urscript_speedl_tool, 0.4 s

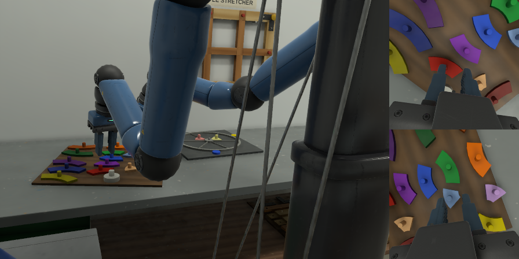R -196 329 1126, -38 92 6, 16 0 99, 28. L -255 332 977, -12 98 17, 81 0 58, 28. Base. Camera 409, 1 26 97, 100 -4 0

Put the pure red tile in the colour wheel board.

speedl(in_tool([0.000, 0.000, 0.000, 0.00, 0.00, 0.00]), a=5) # right
rq_move(180) # right
speedl(in_tool([0.000, 0.000, 0.000, 0.00, 0.00, 0.00]), a=5) # left
rq_move(178) # left
set_base([-0.018, 0.053, 0.003])
